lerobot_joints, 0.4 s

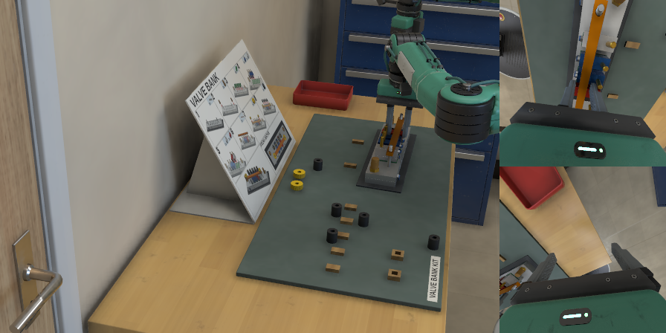R joints 91 15 -84 68 -91 96 -127, 704 -51 151, 0 0 -100, 0 -100 0, 110. L joints 85 56 -85 109 87 -91 -20, 554 291 85, 0 -1 -100, 95 30 -1, 28. Torso joints 570. Base. Camera -92 1880 837, 50 -74 -46, -82 -57 2
{"right_j1.pos": 91.5, "right_j2.pos": 14.8, "right_j3.pos": -84.1, "right_j4.pos": 67.8, "right_j5.pos": -91.2, "right_j6.pos": 96.3, "right_j7.pos": -127.0, "right_grip.pos": 100, "left_j1.pos": 84.7, "left_j2.pos": 56.3, "left_j3.pos": -85.4, "left_j4.pos": 108.6, "left_j5.pos": 87.5, "left_j6.pos": -90.8, "left_j7.pos": -20.3, "left_grip.pos": 25, "t1.pos": 570.1, "forward.pos": 0.0, "left.pos": 0.0, "turn_left.pos": 0.0}

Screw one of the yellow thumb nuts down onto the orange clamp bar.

{"right_j1.pos": 91.4, "right_j2.pos": 14.9, "right_j3.pos": -84.1, "right_j4.pos": 67.9, "right_j5.pos": -91.2, "right_j6.pos": 96.3, "right_j7.pos": -127.0, "right_grip.pos": 100, "left_j1.pos": 89.8, "left_j2.pos": 56.2, "left_j3.pos": -83.7, "left_j4.pos": 108.1, "left_j5.pos": 92.1, "left_j6.pos": -95.5, "left_j7.pos": -16.2, "left_grip.pos": 25, "t1.pos": 570.6, "forward.pos": 0.0, "left.pos": 0.0, "turn_left.pos": 0.0}
